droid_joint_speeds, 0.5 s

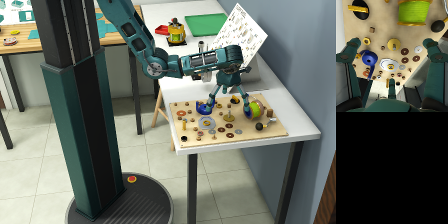R joints -32 21 82 40 -101 98, 399 276 88, 1 -1 -100, 54 -84 1, 148, tips 0 -84 152, 73 42 152, -73 42 152. Torso joints 745. Base. Camera 910 -818 883, -48 66 -57, 82 57 -3

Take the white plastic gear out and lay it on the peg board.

[-0.27, -0.14, 0.31, -0.21, -0.02, -0.07, 0.21, 0.000, 0.033, 0.002, -0.036, -0.022, 0.001, 0.033, -0.019, 0.001, 0.000, 0.000, 0.000, 0.000]
